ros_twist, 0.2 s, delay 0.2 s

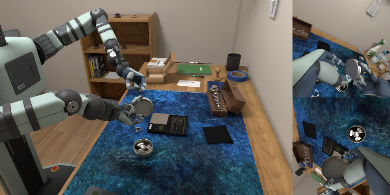R 596 -35 167, 45 89 5, 6 3 -100, 47, tips 14 -1 104, 13 79 105, 5 38 53, -9 36 47. L 560 27 203, 17 -95 -26, -94 -23 26, 15, tips 13 -20 105, 13 -59 105, 6 -36 62, -9 -34 55. Camera 771 -644 562, -22 84 -49, 97 22 -5

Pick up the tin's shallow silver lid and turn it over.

right_twist: {linear: {x: -0.047, y: 0.012, z: 0.027}, angular: {x: 0.37, y: 0.18, z: -0.12}}
right_gripper: {position: 0.032}
right_thumb: {thumb_x: 0.000, thumb_y: 0.000, thumb_z: 0.000}
right_index: {index_x: 0.000, index_y: 0.000, index_z: 0.000}
right_middle: {middle_x: 0.000, middle_y: 0.000, middle_z: 0.000}
right_ring: {ring_x: 0.000, ring_y: 0.000, ring_z: 0.000}
left_twist: {linear: {x: 0.001, y: -0.009, z: -0.007}, angular: {x: 0.00, y: 0.00, z: 0.00}}
left_gripper: {position: 0.015}
left_thumb: {thumb_x: 0.000, thumb_y: 0.000, thumb_z: 0.000}
left_index: {index_x: 0.000, index_y: 0.000, index_z: 0.000}
left_middle: {middle_x: 0.000, middle_y: 0.000, middle_z: 0.000}
left_ring: {ring_x: 0.000, ring_y: 0.000, ring_z: 0.000}
